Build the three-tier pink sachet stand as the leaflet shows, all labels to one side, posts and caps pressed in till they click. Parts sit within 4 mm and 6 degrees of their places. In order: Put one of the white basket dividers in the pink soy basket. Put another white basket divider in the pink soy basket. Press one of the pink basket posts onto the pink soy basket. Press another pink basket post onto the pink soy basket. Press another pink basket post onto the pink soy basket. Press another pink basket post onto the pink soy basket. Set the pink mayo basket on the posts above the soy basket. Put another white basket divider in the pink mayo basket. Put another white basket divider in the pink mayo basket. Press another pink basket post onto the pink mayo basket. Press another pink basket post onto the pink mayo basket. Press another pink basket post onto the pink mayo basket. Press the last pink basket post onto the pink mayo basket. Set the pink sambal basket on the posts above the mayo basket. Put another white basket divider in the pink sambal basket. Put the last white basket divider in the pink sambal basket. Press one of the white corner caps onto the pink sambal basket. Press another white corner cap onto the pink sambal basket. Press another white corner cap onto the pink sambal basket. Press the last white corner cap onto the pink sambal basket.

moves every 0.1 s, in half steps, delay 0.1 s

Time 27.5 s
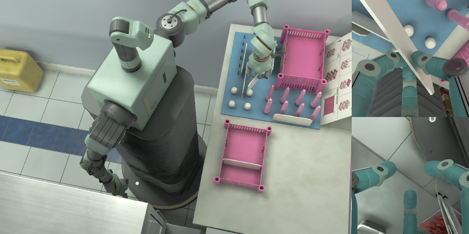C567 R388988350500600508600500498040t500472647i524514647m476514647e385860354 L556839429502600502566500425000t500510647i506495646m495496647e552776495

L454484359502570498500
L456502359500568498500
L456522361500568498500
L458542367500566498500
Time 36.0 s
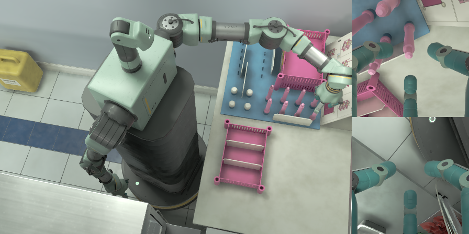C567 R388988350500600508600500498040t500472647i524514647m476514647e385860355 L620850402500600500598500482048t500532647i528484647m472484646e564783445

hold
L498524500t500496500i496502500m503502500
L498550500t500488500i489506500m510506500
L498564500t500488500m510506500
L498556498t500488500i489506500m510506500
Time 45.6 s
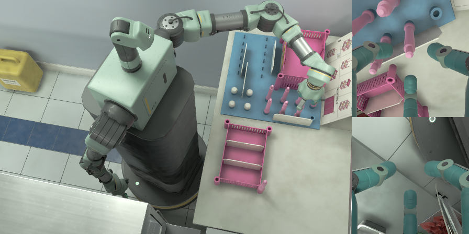C567 R388988351500600508600500498040t500472647i524514647m476514647e384860355 L604850407500600499598500482048t500532647i528484646m472484647e563783464

L496526496502498500500t500496500i497502500m504502500
L496552494t500488500i490506500m511506500
L498566496t500488500i490506500
L500558498t500488500i490506500m511506500
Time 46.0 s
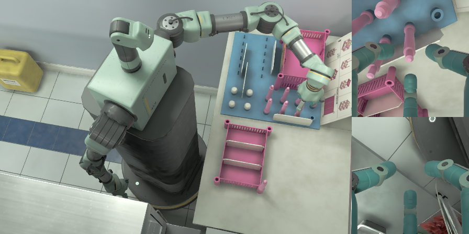C567 R388988350501600508600500498040t500472647i524514647m476514647e384860355 L604855406500600500598500483034t500524647i522487647m478488647e563787462

L498540498t500492500i490506500m510505500
L496522500t500492497i489506495m511506495
L496508500t500497500i497501500m503502500
Lt500493497i490505495m510506495
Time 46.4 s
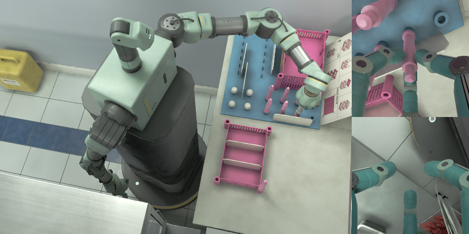C567 R388988350500600508600500498040t500472647i524514647m476514647e384860355 L604862406500600500598500483014t500515646i514492647m487493647e563790461

Lt500484492i479512488m521512487
Lt500476485i469518476m531518475
Lt500478486i471516478m529517477
Lt500479487i472515480m528515479
Lt500480488i473515481m527515480
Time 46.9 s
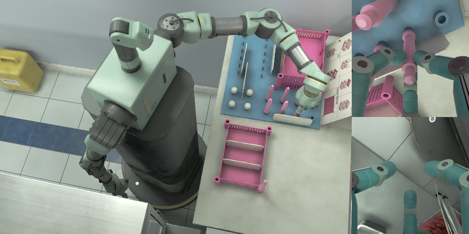C567 R388988350500600508600500498040t500472647i524514647m476514647e384860355 L604863406500600500598500483011t500513645i513493646m488493646e563790461

L498496500i473515480
L498478500
L498452500
L498420500
L492400498500502500500
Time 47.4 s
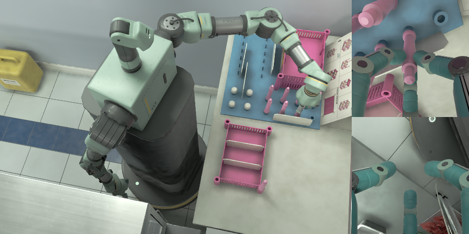C567 R388988350500600508600500498040t500472647i524514647m476514647e384860355 L604860406500600500598500483011t500513646i513493646m488493646e563788461

L476402487502508500500
L455416469502516500500
L427440446500526500500
L402456425500536500500
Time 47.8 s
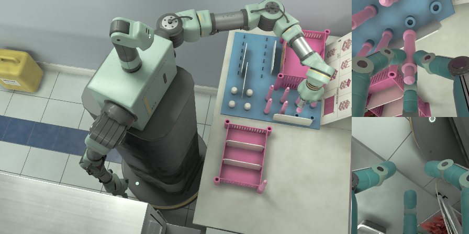C567 R388988351501600508600500498040t500472647i524514647m476514647e384860355 L600843403501600501597500477011t500513646i513493646m488493646e564778462

L386474413500542500500
L380484409500544500500
L376494409500544500500
L376498409500544502500
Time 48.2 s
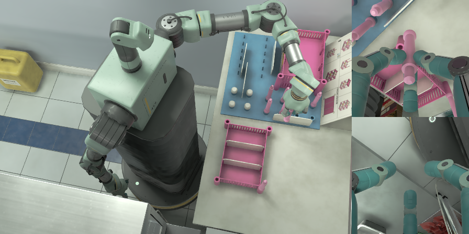C567 R388988350500600508600500498040t500472647i524514647m476514647e384860355 L581839388501600501589499454011t500513645i513493646m488493646e565776454

L376502409500546502500
L378504409500546502500
L378508409500546500500
L378508409500544500500
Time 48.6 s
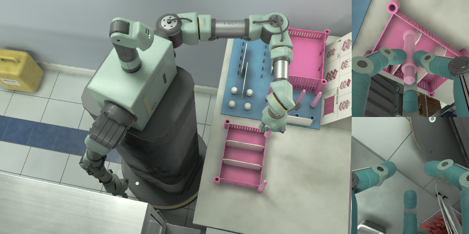C567 R388988350500600508600500498040t500472647i524514647m476514647e384860355 L559839371501600501573500431011t500513645i513493646m488493646e564776439

L378510409500544500500e479516389
L378510409498544500500
L378512409498546502500
L380514411498544502500m528514479
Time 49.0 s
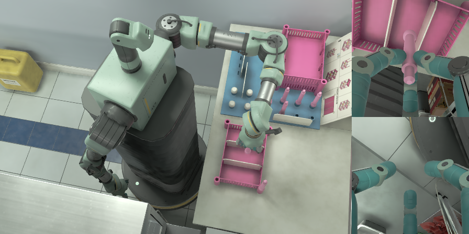C567 R388988350501600508600500498040t500472647i524514647m476514647e384860355 L538841355501600500551500414011t500513645i513493646m488493646e560779418

L384516415500542502500
L390516419500540500500
L408514434500534500500
L431512452498526500500
